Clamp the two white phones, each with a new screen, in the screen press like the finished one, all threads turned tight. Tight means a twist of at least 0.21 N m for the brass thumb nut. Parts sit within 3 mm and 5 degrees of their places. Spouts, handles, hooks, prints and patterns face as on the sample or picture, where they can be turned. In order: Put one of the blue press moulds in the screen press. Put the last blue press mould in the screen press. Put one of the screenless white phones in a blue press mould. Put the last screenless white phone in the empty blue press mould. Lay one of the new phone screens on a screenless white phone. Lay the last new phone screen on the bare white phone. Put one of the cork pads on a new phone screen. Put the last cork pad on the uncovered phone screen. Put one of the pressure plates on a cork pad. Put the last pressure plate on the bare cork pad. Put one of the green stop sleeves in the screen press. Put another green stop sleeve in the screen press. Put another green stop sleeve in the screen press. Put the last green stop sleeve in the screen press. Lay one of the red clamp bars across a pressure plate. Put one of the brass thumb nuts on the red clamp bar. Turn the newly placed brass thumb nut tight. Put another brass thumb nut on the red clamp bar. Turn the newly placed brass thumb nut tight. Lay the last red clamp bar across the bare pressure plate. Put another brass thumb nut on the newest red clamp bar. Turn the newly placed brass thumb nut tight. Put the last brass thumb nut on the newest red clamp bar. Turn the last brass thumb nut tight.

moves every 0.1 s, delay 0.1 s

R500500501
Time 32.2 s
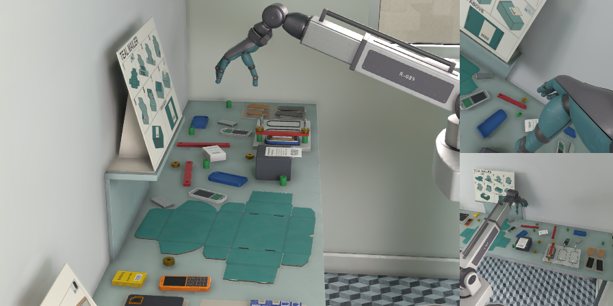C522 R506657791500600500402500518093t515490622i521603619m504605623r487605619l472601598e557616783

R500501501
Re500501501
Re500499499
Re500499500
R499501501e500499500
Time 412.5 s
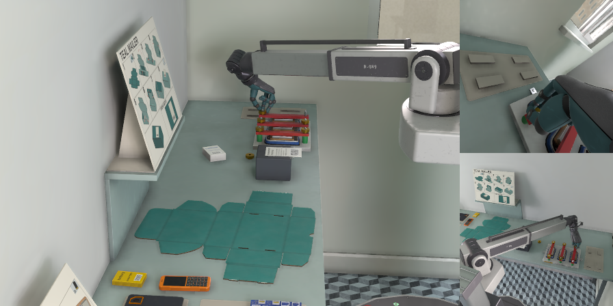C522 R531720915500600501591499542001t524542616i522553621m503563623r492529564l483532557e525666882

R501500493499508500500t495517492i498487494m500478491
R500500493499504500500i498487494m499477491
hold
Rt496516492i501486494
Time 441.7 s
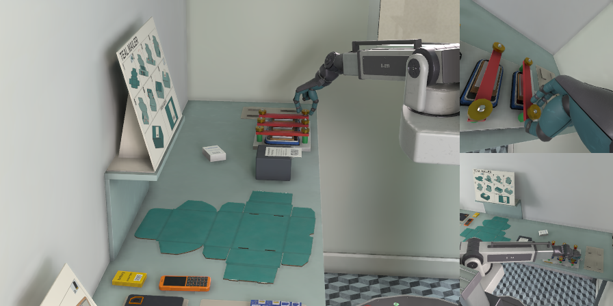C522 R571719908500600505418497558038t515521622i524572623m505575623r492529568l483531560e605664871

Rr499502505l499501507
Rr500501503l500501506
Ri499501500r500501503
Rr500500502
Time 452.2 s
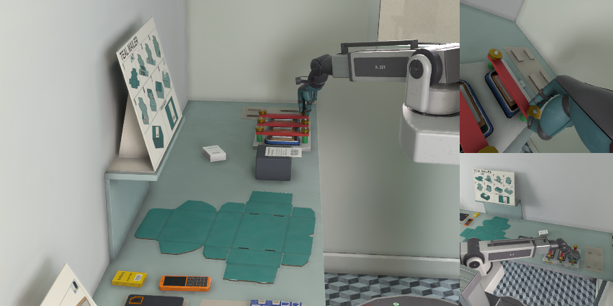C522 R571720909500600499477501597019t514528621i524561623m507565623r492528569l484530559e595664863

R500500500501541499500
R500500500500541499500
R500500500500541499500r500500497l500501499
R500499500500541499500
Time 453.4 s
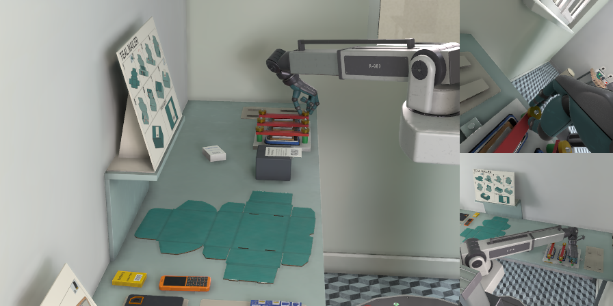C522 R571720910501600501599499515019t511528621i524559622m507566623r492528564l483531556e559666882

R499499499500495500500t512527488m498480491
hold
Rt514527488
R499499499500500500500
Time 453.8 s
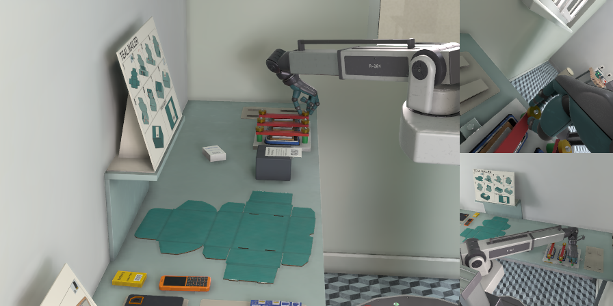C522 R571720910501600501599499517019t512528621i524559622m506566623r492528564l483531556e559666882

hold
Rt506516495i498494498m500489496
Rt500502500i500499500m500499500r500500499
Rt499500500i500501500m500501500r500500501
Rt500499500r499500500
Ri499501500m500500499r500500499
Rt501499499m500501499r500500499
Rt501496499i499504500m500504499
Rt502492500i500511500m500508500r500500503l500500506
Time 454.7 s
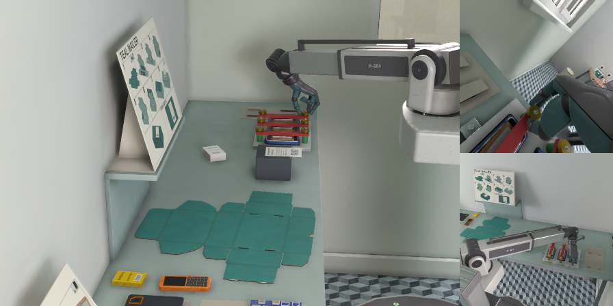C522 R571720910501600501599499517024t512526621i524562623m506569623r492528565l483531556e559666882

Rt502493501i500516499m500508500r499502509l500500509
Rt502496501i500513499m500504500l500499508
Rt501500501i500505500m501500500r500501505l499501506
Ri500499500m500498500r500501503l499502504
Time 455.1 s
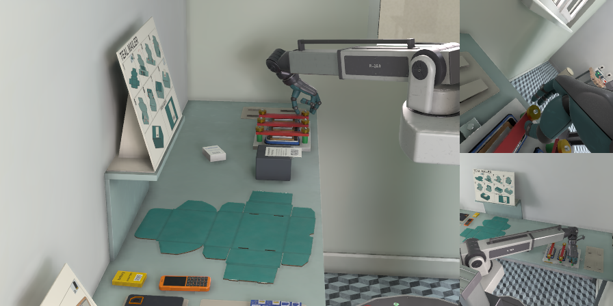C522 R571719910501600501599499517043t514519621i524577622m506577623r491530573l483531564e559666882

Rm500499500r500501503l500502504
R499499500i500498500r500501503
Rr500501503l500500502
hold
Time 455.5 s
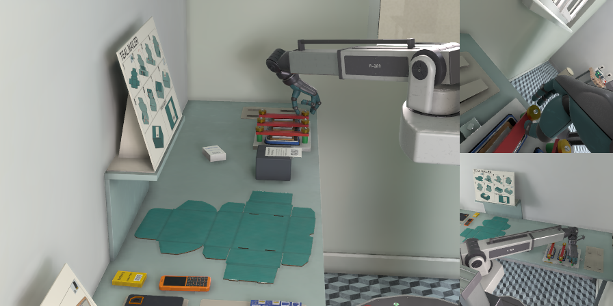C522 R571719910501600501599499517040t514520622i524575623m506575623r492531576l482533568e559665882

Rl500500501
Rl500500502
hold
R499500500500491500500t501502500i500498500m500498500
R500501499500473500500t501508499i499497500m500497500r500500499l501500500
R500501497499458501500t500501500i499500500m500499500l500500501
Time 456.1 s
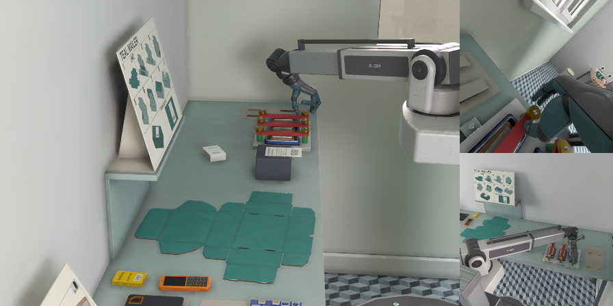C522 R571719910500600500597500526039t515520622i524574623m506574623r492532578l482532570e561665878

R500501497499452500500t500505499i500498500m500498500l501500500
R499500498500451500500t500498500i501500500m500500501l500500501
R499500499501451500500m500500501
R499499499501460501500t500501501i500499500m500498500
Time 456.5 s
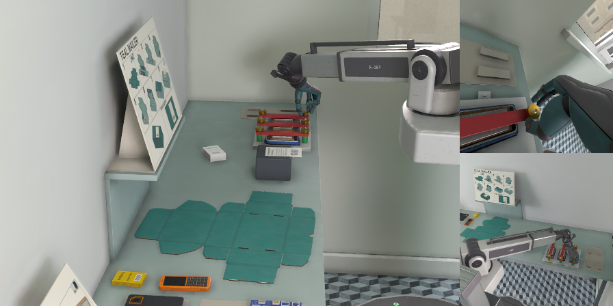C522 R571720909501600499559500580033t515524621i524572623m506573623r492532578l482532570e574665865

R499499499501478501500t500504500i500496500m500494499
Rt500504500m500493499
Rt500505500i500496500
Ri500496500m500495500
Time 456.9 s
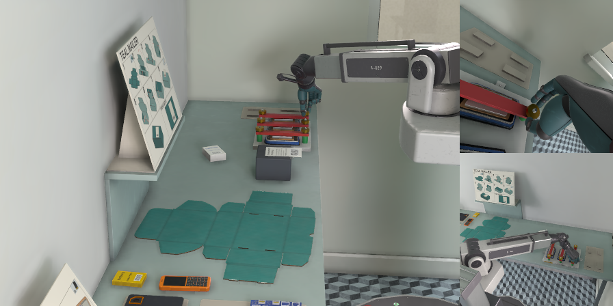C522 R571720909500600500535500594027t515526622i524569623m506568623r492532578l482532571e579665862

Rt500501500i500496500m500501500
Rt500498500i500496500
Ri500496500
Rt500505499i499499500m500496499
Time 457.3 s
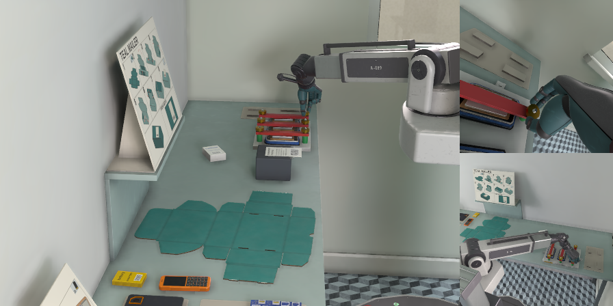C522 R571720909500600500535500594025t515527622i524566623m506568623r492532578l482532571e579665862

Rt501514496i499495499m500492498r500499496l501500497
Rt501516495i499494498m500491497l502499496
Rt502517494i499492498m499491497r500499496
Rt502520493i498490497m499489496r500499496l502499496
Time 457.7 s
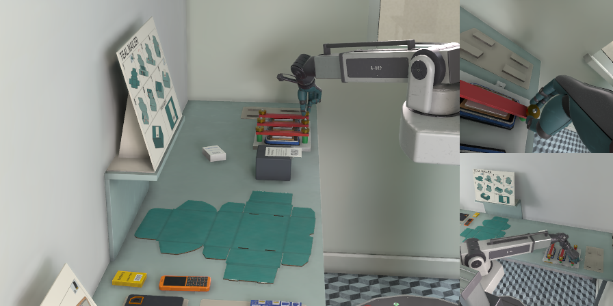C522 R571720909500600500535500594021t515529622i524564623m507566623r492531575l483531567e579665862

Rt502521493r500499496l501499496
Rm500488496r500499496
Rt503524491i498489497m500487495r500499496l501499496
Rt503527489i498487496m499485494r500499496
R500500500500505500500t503529487i498485496m499484493r500499496l501500497
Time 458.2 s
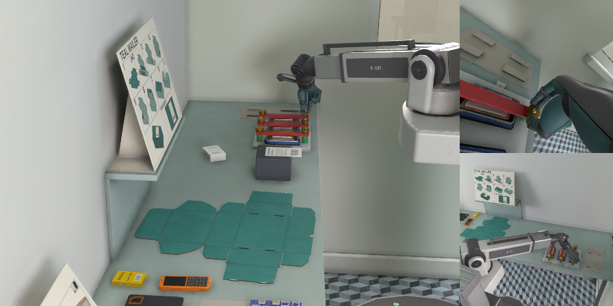C522 R571720909500600500535500594021t515529622i523564622m507566623r492530571l483530562e579665862

R500500501500516500500r500499496
R500500501500526500500r500499496l500501498
R500500500500530499500t505529487i498487496r500500496
R500500500500530499500
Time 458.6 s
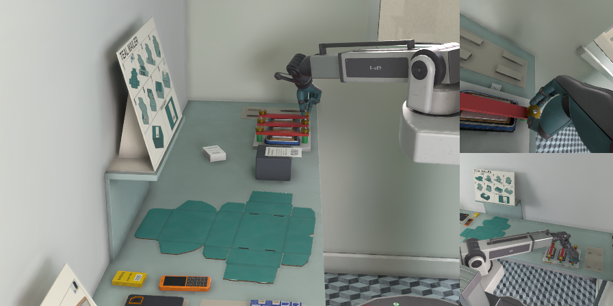C522 R571720910499600500557500582020t511529622i524562622m507566623r492528567l483530558e572665866

R501500500500530500500t510530487m499483493l500501499
R501500500500530500500t513529487r499500497
R502499499499530500500
R500499500500527499500t517530486i496487496m498484493l501500500
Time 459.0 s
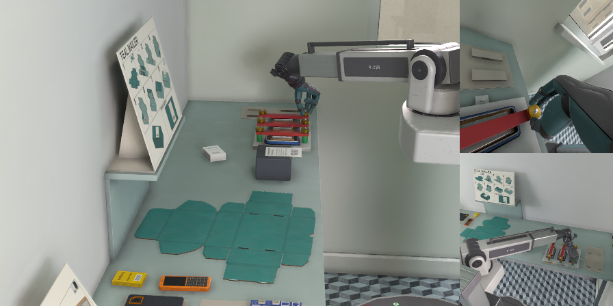C522 R571720909500600501585500553018t507531621i525562622m508565622r492529564l483531557e564665873

R499500501500520499500
R499500501500513500500t519530486
R499499501500511500500
R499500500500497500500t522530486i497486496
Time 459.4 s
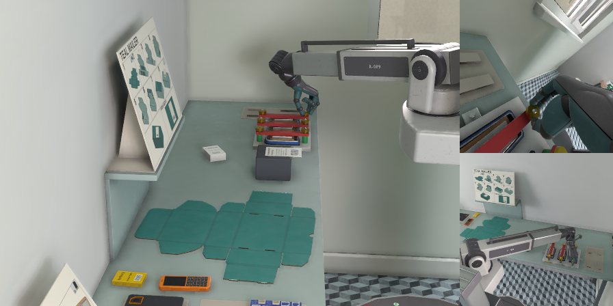C522 R571720909500600501595500532018t505531620i524563622m506565622r492528564l483531556e561666877

Rt523530486i497484495
hold
Rt521530485i496482494m500488495
hold
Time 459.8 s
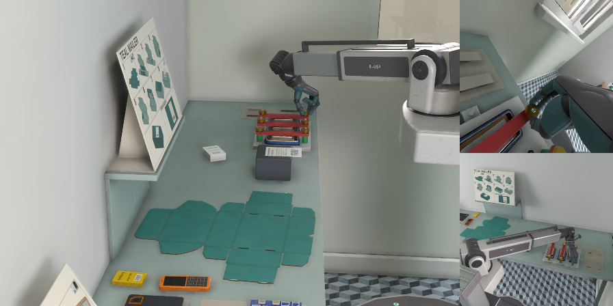C522 R572720909500600500594500535017t508531621i525564623m506562622r492528564l483531556e562666876

R499500500500500500500
hold
hold
Rt519530485i495479493m499490495
Rm499493497
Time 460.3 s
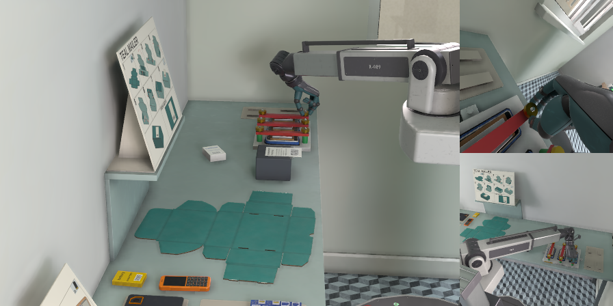C522 R572720908500600500593500536016t512531621i524566623m506559621r492528564l483531556e562666875

hold
Rt514526488i498482495m500496498l500500501
R497500506t507511496i500493498m500499499r500500499
R497499506501502500500t500499500i501500500m500501500r500500501l501500500
R497499506i500501500r500501500l501500500
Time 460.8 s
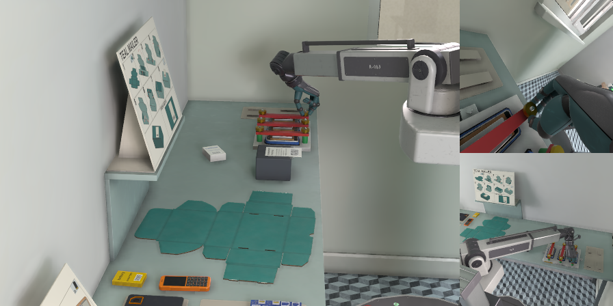C522 R572720908500600500594500535016t512531621i522566623m505558620r492528564l482531556e562666876

Rr500500499
Rt503500500i500501500m501500500r500500499
R498500503t504500499i500502500m501501499
Rt505495500i500506500m501506500r500500503l500500502
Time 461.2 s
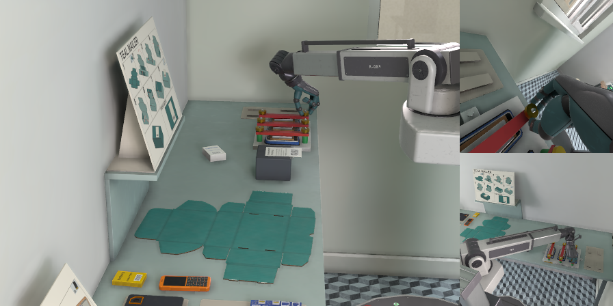C522 R572720909500600500594500534022t509528621i522568623m505561621r492529564l483531556e562665876

Rt506492500i501509500m501512501l500500509
Rt505491500m501515501r499501509l500500507
Rt502496500i501503500m501511501r499501506l500501510
Rt500499501m500503501
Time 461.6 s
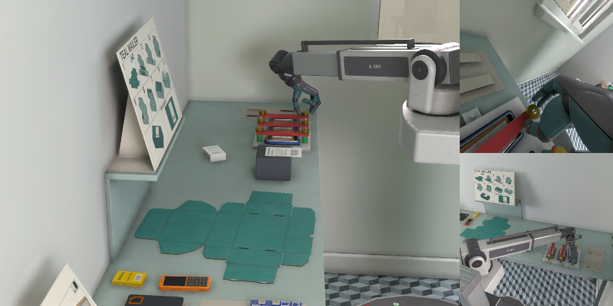C522 R571720909500600501594500534039t515520621i523576623m506573622r492529569l482530562e562665877

Rt499501501i500498500m500498501r500501503l500501505
Ri500499500r500501503l500502505
Rr500501503l500501502
Rr500501502l500501502
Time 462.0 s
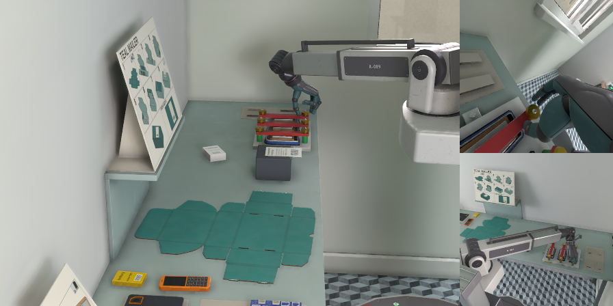C522 R571720909500600501594500534041t515519622i524575623m506575623r491530576l482532569e562665877

Rl501501502
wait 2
R499491500l500500501
R499482500500499500500t500499500i500502500m500502500
R500469499500493500500t500496500i500505500m500505500
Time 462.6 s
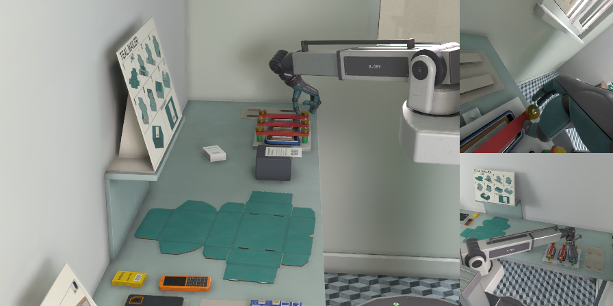C522 R571718909500600501594500534041t515519622i524575623m506575623r492531578l482532570e561664877

R500459499500487500500
R501452497500480500500
R502450495499476500500
R507451488500473500500t500499500
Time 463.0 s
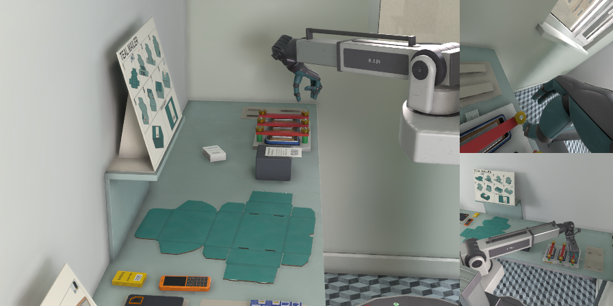C522 R572703909500600500587500549049t515516622i524580623m506580623r492531578l482532571e565651872

R512457481500472500500
R517475473500475500500
R519494469500480500500
R515508476500486500500
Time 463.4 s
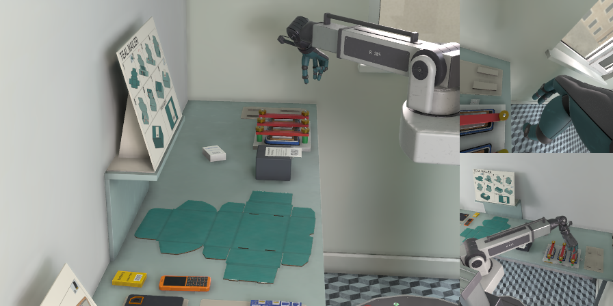C522 R577686900500600500559500580050t515515622i524580623m506580623r492531578l482532571e581637854

R508512487500492500500
R502509496500496499500
hold
hold
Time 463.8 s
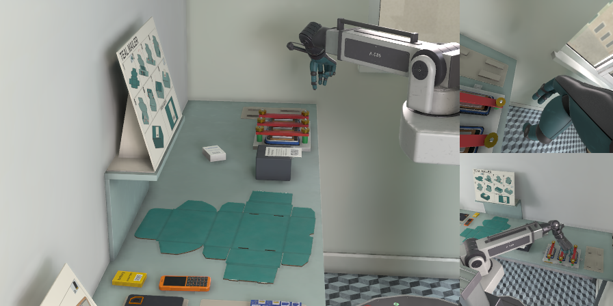C522 R581689895500600500550500587050t515515622i524580623m506580623r492531578l482532571e585639849

hold
hold
hold
hold
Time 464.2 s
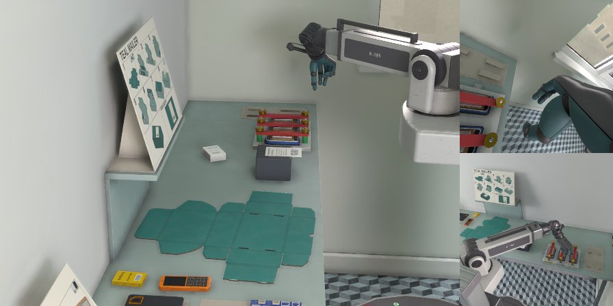C522 R581689895500600500550500587050t515515622i524580623m506580623r492531578l482532571e585639849

hold
hold
hold
hold
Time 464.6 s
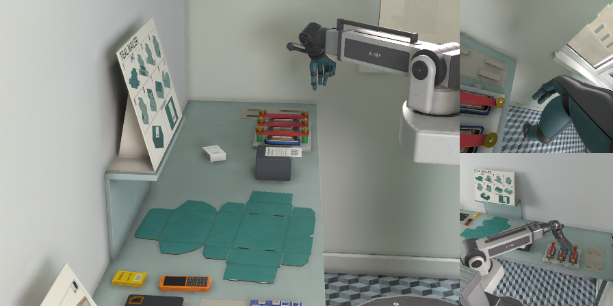C522 R581689895500600500550500587050t515515622i524580623m506580623r492531578l482532571e585639849

done
